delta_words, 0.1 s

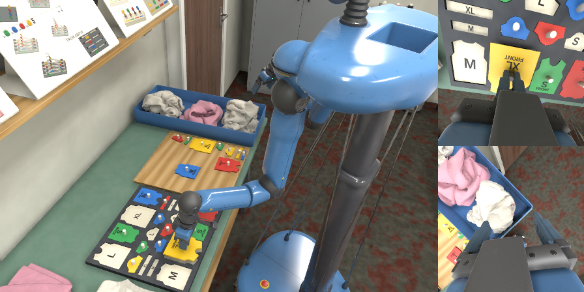R 238 878 1603, -26 91 34, 80 0 60, 94. L -96 1049 776, -11 99 4, 31 0 95, 11. Base. Camera 1105, 2 62 79, 100 -2 0

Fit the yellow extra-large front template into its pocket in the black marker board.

L down 11 close 11
